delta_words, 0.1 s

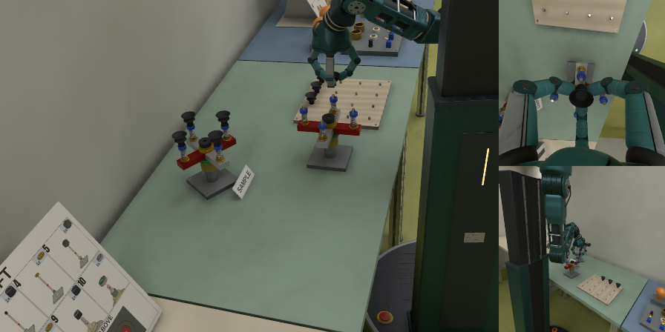R 127 686 1255, 0 100 0, 73 0 -69, 22, tips 0 -20 136, 16 9 137, -16 9 136. Base. Camera 877, -7 59 81, 99 12 0

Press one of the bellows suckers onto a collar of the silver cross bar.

R right 0 tipaway 0 close 15t500501499i498498499m502499500 B500500500
